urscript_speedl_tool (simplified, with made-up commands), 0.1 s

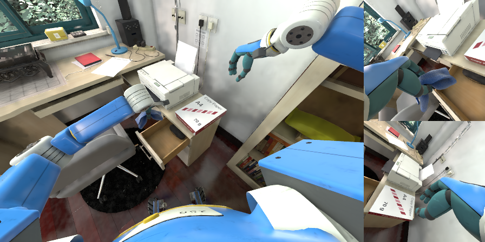R 205 253 424, -3 100 9, -30 -10 95, 25, tips 15 27 124, 21 66 125, 4 67 125. L -167 449 397, -1 100 2, 43 2 -90, 9, tips 14 -31 125, 21 -55 126, 4 -55 125. Base. Head -12 52. Camera 1289, 0 78 62, 100 0 0

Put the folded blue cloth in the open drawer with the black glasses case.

right: speedl(in_tool([0.000, 0.000, 0.000, 0.00, 0.00, 0.00]), a=5)
right: rq_move(189)
right: set_thumb([0.000, 0.000, 0.000])
right: set_index([0.000, 0.000, 0.000])
right: set_middle([0.000, 0.000, 0.000])
left: speedl(in_tool([0.067, -0.026, 0.210, -0.07, 0.00, -0.48]), a=5)
left: rq_move(255)
left: set_thumb([0.000, 0.000, 0.000])
left: set_index([0.000, 0.000, 0.000])
left: set_middle([0.000, 0.000, 0.000])
set_base([0.000, 0.000, 0.00])
set_head([0.00, 0.00])
